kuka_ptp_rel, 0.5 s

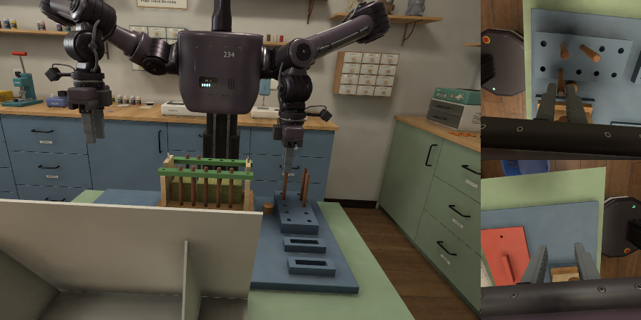R joints 134 51 -129 109 -79 23 51, 460 -276 214, 0 0 -100, -100 0 0, 36. L joints 127 46 -130 119 -67 15 67, 423 214 142, 0 0 -100, 100 0 0, 13. Torso joints 724. Base. Camera 1146 89 409, -94 0 -33, -2 100 5

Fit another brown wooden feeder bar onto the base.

R: PTP_REL {A1 0.04, A2 0.05, A3 0.00, A4 0.08, A5 -0.02, A6 -0.02, A7 0.03}
L: PTP_REL {A1 1.69, A2 0.38, A3 1.05, A4 0.39, A5 -1.65, A6 1.79, A7 0.02}
L: GRIP(0.0)
